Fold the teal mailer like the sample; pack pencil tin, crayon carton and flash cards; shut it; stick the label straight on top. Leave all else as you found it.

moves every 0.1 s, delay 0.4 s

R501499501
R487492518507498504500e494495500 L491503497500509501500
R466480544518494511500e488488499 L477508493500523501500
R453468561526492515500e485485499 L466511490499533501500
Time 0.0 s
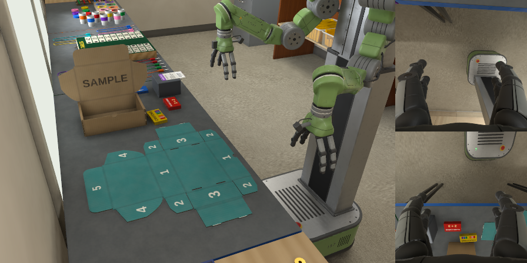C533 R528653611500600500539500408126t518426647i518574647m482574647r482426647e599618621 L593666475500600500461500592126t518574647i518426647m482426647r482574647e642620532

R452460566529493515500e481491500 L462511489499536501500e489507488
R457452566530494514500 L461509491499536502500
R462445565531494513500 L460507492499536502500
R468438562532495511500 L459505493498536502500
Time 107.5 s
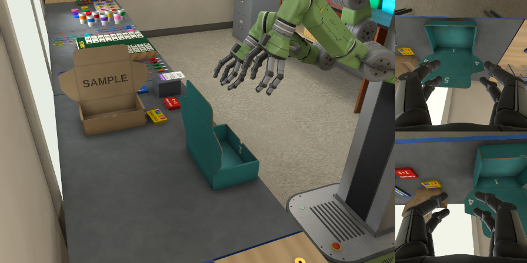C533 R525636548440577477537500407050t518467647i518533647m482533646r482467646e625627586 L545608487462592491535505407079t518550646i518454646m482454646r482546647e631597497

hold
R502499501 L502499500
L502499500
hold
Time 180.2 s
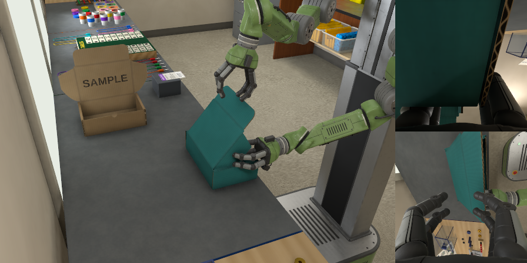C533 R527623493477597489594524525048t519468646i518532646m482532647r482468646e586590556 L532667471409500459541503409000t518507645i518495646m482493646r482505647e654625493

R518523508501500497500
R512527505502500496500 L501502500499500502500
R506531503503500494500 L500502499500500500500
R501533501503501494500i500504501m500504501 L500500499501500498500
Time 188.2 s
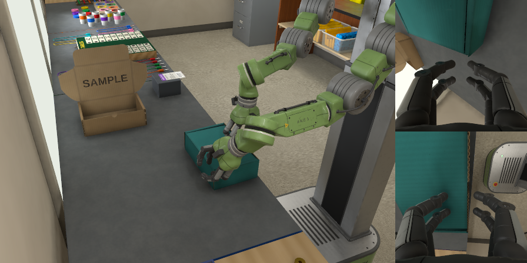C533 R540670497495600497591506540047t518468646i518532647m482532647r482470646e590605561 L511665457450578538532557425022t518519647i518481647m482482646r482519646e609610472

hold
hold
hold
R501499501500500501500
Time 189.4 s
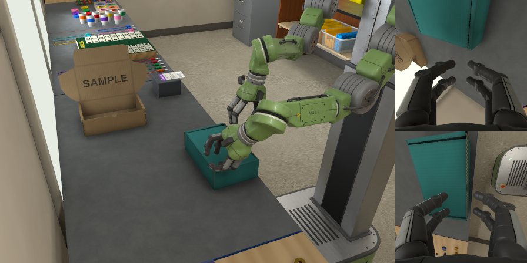C533 R540654503481598492589521540048t518468647i518532647m482532647r482468647e597604570 L515655455450578538532557425022t518519647i518481647m482482646r482519646e612610472

B498478500
B498470499
B497462499
B496455499
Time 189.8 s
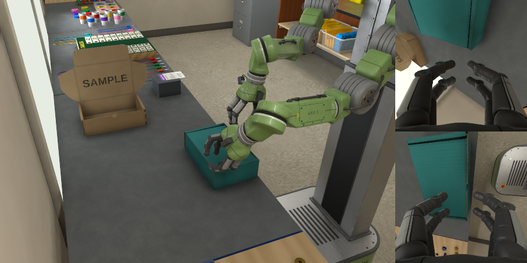C533 R540654503481598492589521540048t518468647i518532647m482532647r482468647e597604570 L515655455450578538532558425022t518519647i518481647m482482646r482519646e611609473

L500499502 B496449499
B496444498
B496439498
B495436499
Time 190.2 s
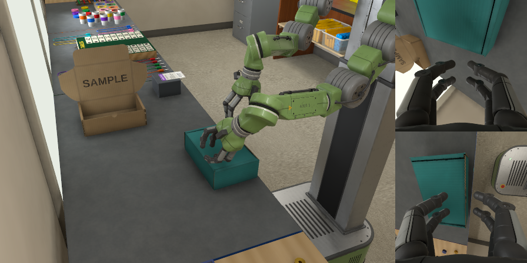C533 R536654514481598492589521540048t518468647i518532647m482532647r482468647e594604582 L511655466450578538532558425022t518519647i518481647m482482646r482519646e608610484

B495433499
B495431498
B495431498
B495432498
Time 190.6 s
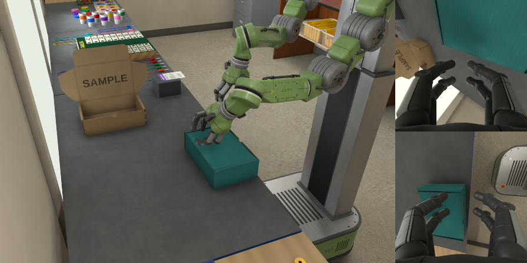C533 R529654537481598492590521539048t518468647i518532647m482532647r482468647e587604604 L504655489450578539532558425022t518519647i518481647m482482646r482519646e600609506

B495433498
B495435498
B495440499
B496444499
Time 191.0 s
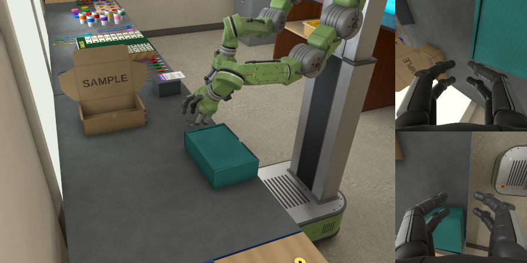C533 R520654565481598492590521539048t518468647i518532647m482532647r482468647e578604631 L495655518451578539531557424022t518519647i518481647m482482646r482519646e591609534

B496450499
B497456499
B497462499
B498470499
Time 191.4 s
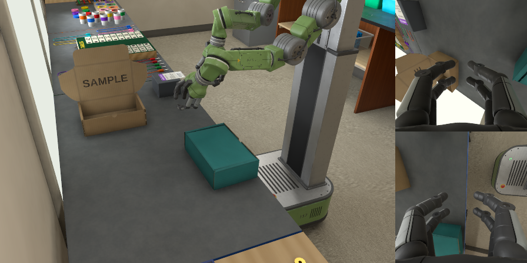C533 R512654592481598492590521538048t518468647i518532647m482532647r482468647e570604658 L486655545451578539531557424022t518519647i518481647m482482646r482519646e583609560

B498478499
B499487500
hold
hold
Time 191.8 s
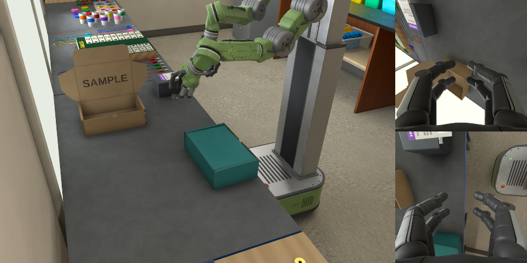C533 R506654611481598492590521538048t518468647i518532647m482532647r482468647e565604676 L480655564451578539531557424022t518519647i518481647m482482646r482519646e577609579

hold
hold
hold
hold
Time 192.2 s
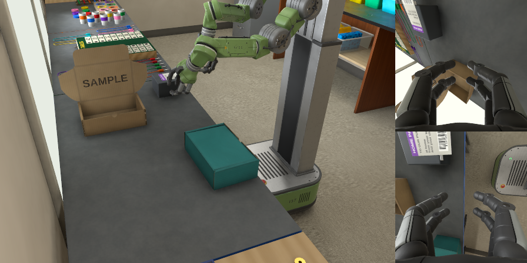C533 R504654617481598492590521538048t518468647i518532647m482532647r482468647e563604683 L478654570451578539531557424022t518519647i518481647m482482646r482519646e575609585

R490501523496501509500t500504500i500496500m500496500r500503500
R480502542492501518500t500506500i500494500m500494500r500505500
R476503552491501522500
R475502553491501523500t500504500i500496500m500495500r500505500
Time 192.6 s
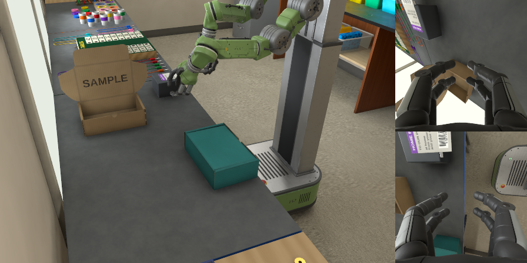C533 R505654616481598492590521538048t518468647i518532647m482532647r482468647e563604682 L479655569451578539531558424022t518519647i518481647m482482646r482519646e575609585

R475502552491501524500t500504499i500494499m500495499r500505499
R476502549492501523500t500509497i500487496m500488496r500512497
R485501532495501515500t500501500i500500499m500499500r500501500
Ri500503501m500502501
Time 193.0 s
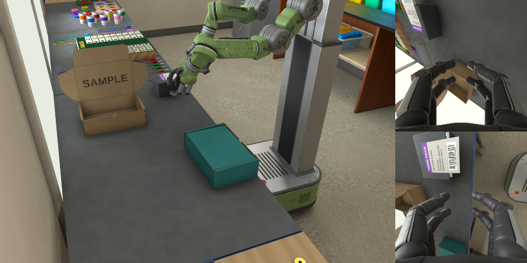C533 R497655629462591484585541534038t518473647i518527647m482528647r482472647e573609696 L478655569451578539531557424022t518519647i518481647m482482646r482519646e575610585

R499499502i500507502
R500499500
R499501500t500499500
R493511498m500501500
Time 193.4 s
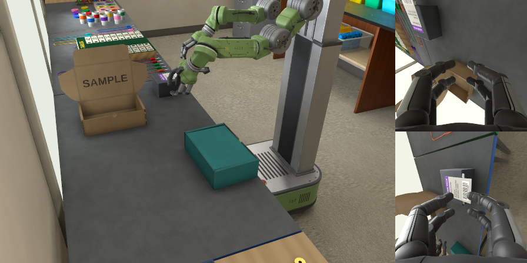C533 R487656647439575475570566528023t518479645i518518645m482519645r482480645e588611708 L479655569451578539531557424022t518519647i518481647m482482646r482519646e575609585

R487522497
R487526497
R490524498
R494522499
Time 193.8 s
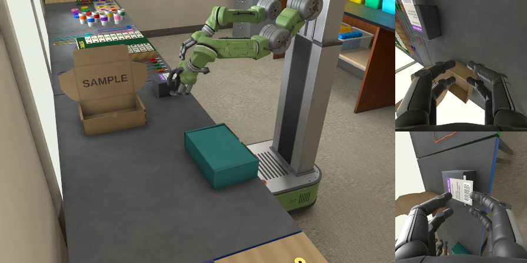C533 R487656647438575475569567527033t518476647i518525647m482524647r482475646e588611708 L478655569451578539531557424022t518519647i518481647m482482646r482519646e575609585

R497518499
R496513498
R494508498
R492503497
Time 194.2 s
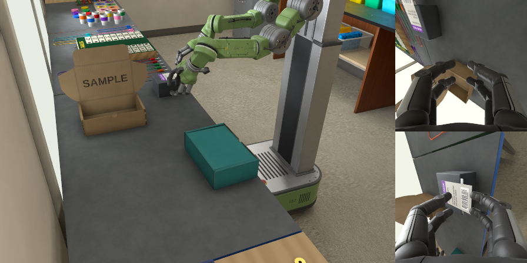C533 R481666646438575475569567527033t518475647i518525647m482525647r482475646e584614704 L478655569451578539531557424022t518519647i518481647m482482646r482519646e575609585

R493501497
R495499498
hold
hold
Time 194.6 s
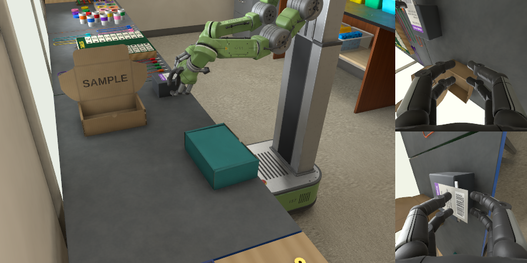C533 R479672645438574475569567527033t518475647i518525647m482525647r482475646e582616703 L479655569451578539531557424022t518519647i518481647m482482646r482519646e575609585

hold
Rt500505500i500495500m500495500r500504500
hold
Rt500505500i500495500m500495500r500505500
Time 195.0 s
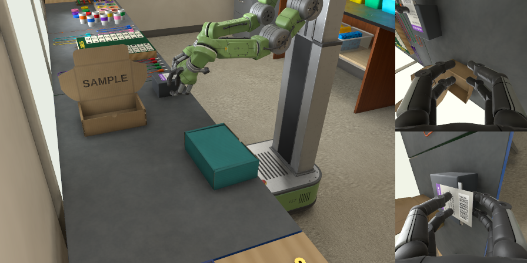C533 R477672644438575475569567527033t518475647i518525647m482525647r482475646e580616701 L478655569451578539531557424022t518519647i518481647m482482646r482519646e575609585

Rt500505500i500495500m500494500r500505500
Rt500505500i500495500m500495500r500504500
Rt500505500i500495500m500494500r500505500
Rt500505500i500495500m500494500r500505500
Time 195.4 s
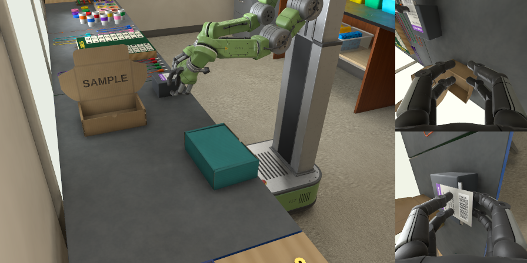C533 R477672644438574475569567527027t518479647i518522647m482522647r482478646e580616701 L479655569451578539531557424022t518519647i518481647m482482646r482519646e575609585

Rt500505500i500495500m500494500
Rt500505500i500495500m500494500r500505500
Rt500505500i500495500m500494500r500505500
Rt500501500i500495500m500497500
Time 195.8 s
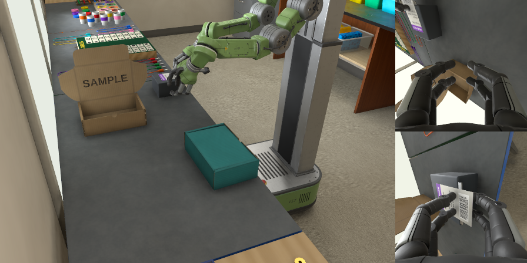C533 R477672644438575475569567527016t518484647i518517647m482516647r482482646e580616701 L479655569451578539531557424022t518519647i518481647m482482646r482519646e575609585

Ri500494500m500499499r500505500
Rt500504498i500495498m500493497r500504498
Rt500507497i500493496m500491496r500507497
hold
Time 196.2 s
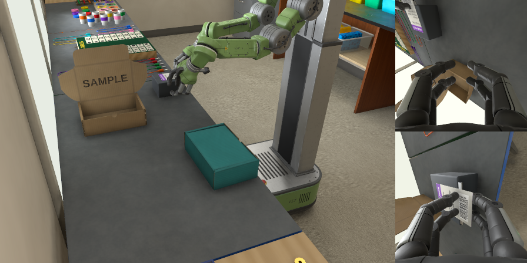C533 R477672644438574475569567527006t518489647i518511647m482511647r482488647e580616701 L479655569451578539531557424022t518519647i518481647m482482646r482519646e575609585

Rr500507497
Rt500504499
hold
hold
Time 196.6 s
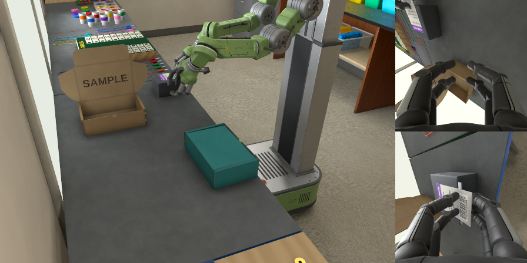C533 R477672644438574475569567527003t518491646i518510647m482510647r482489647e580616701 L479655569451578539531557424022t518519647i518481647m482482646r482519646e575609585

R500492500
R499484500
R496475499r500502499
R494471498t500502499r500502499
R492465497t500502499i500493498m500489496
R494468498m500496499r500503499
R493464497
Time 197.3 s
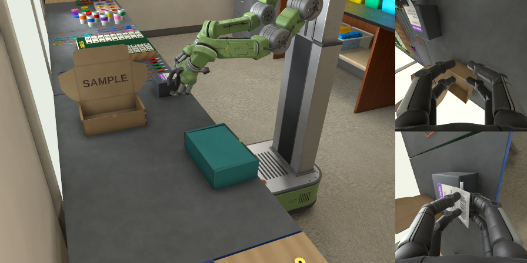C533 R477670644439575475570566527001t518493646i518510647m482510647r482493645e580615702 L478655569451578539531557424022t518519647i518481647m482482646r482519646e575609585

R493464498
R496476499i500496498
R499491500
hold
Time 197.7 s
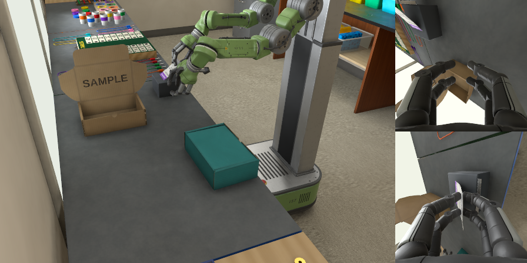C533 R474657643438574475569567527000t518494645i518507646m482506646r482493644e578614700 L479655569451578539531557424022t518519647i518481647m482482646r482519646e575609585

hold
hold
hold
hold
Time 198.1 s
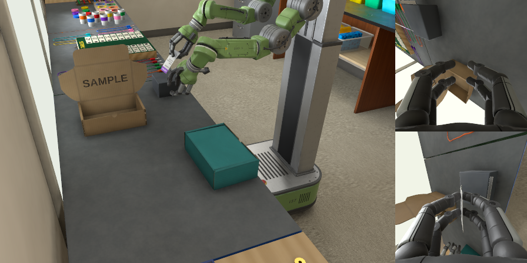C533 R472647642438575475569567527000t518494646i518507646m482506646r482493645e576612699 L479655569451578539531557424022t518519647i518481647m482482646r482519646e575609585

R500500500
hold
Rm500498499r500504499
hold
